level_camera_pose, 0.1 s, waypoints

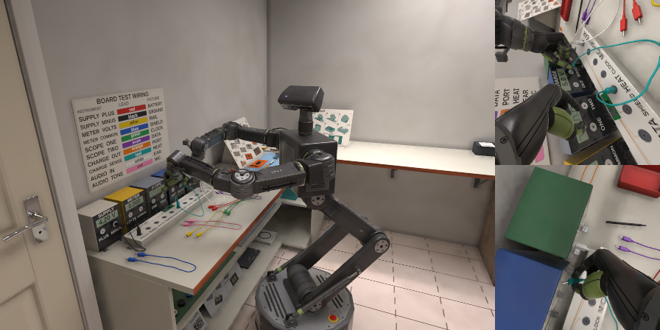R -323 581 1448, -59 73 -35, 36 63 68, 0, tips 11 38 124, 20 57 127, 6 45 63, -10 43 56, -22 42 51. L -380 540 1280, -65 76 4, -21 -12 -97, 12, tips 15 -28 124, 15 -66 125, 6 -44 74, -10 -40 66, -22 -39 59. Base. Camera 665, -1 32 95, 100 2 0
R419645612441573465536563568000t500500500i500500500m500500500r500500500l500500500 L405635570435576504479488403012t500500500i500500500m500500500r500500500l500500500 B500500500

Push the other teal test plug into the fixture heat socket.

Rt510519493i500479491l501499500 L405635570435576504480488403012t499501499m500500499r500500499
